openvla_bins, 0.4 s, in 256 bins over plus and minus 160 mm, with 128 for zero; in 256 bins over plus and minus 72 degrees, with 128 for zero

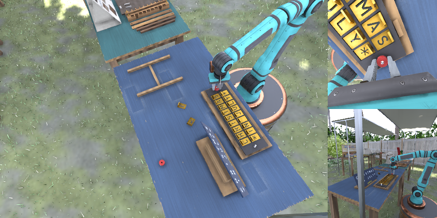R 321 -131 1208, 10 48 87, -99 12 5, 29. Base. Camera 1918, -10 -48 -87

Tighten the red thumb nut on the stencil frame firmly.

128 128 128 128 129 129 0 128 128 128
